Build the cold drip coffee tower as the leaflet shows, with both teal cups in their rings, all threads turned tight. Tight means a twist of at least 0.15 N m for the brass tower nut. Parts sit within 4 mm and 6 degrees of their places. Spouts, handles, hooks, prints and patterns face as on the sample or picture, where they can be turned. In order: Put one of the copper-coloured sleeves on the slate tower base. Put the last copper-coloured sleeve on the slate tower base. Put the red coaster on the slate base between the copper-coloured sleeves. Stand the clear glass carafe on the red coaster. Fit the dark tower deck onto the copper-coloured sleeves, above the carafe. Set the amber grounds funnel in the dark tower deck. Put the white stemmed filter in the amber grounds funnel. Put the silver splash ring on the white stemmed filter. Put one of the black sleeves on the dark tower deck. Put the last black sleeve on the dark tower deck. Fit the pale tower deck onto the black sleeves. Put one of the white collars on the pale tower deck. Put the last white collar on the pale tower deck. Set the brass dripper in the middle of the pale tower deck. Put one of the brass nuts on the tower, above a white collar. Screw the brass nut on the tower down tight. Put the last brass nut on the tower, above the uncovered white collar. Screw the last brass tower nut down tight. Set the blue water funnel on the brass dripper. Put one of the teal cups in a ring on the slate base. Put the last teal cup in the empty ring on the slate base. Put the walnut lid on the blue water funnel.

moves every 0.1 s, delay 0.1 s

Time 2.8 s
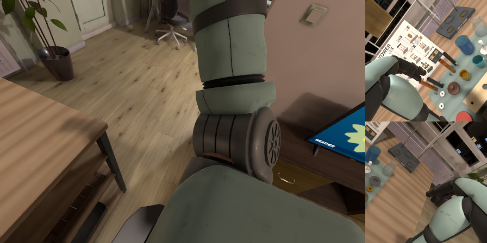C551 R441518280499600500412499547081t513490603i518589604m503590605e506489328 L384538205499600500588501453080t513510603i518411604m503410605e423528130 E437546

R501476501e505478495 L501476501e500480502
R501479501e505479496 L501478501e501480501
R501481500e504480497 L501481501e502481500
R502481500e503480497 L502480500e502481500
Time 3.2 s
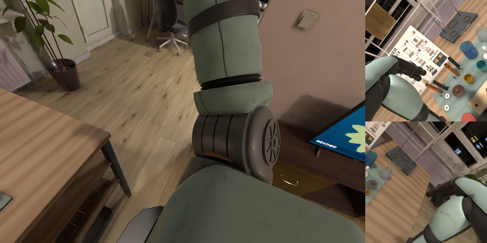C550 R436518282500600500412500547081t513490603i518589604m503590605e504489329 L379538207500600500588500453080t513510603i518411604m503410605e418529133 E437546

R502479501e504479497 L502478500e502480501
R501478501e504479497 L501478501e502479501
R501479501e503480497 L501479501e502480501
R501480501e503480497 L501480501e502481501
